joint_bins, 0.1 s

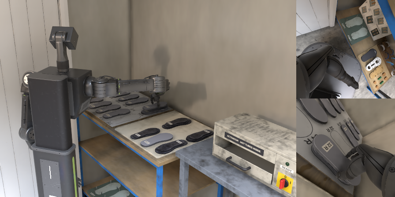R joints 92 65 -111 80 121 -39 -59, 573 -371 897, 13 -10 -99, 59 81 0, 32, tips 13 9 105, 13 71 106, 5 38 53, -8 36 47, -18 35 43. L joints -22 3 -25 55 63 -13 30, 155 11 470, -3 -88 -48, -53 -39 75, 81, tips 13 10 103, 18 -89 104, 3 -90 105, -10 -90 102, -24 -88 86. Torso joints 713. Base. Camera -1580 -991 1804, 89 28 -36, 30 -95 0

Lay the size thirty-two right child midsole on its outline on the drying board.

128 128 128 128 128 128 128 56 128 128 128 128 128 128 128 128 128 128 128 128 128 128 128 128 128 128 128 128 128 128 255 128 128 128 128 128 128 128 128 128 128 128 128 128 128 128 128 128 128 128
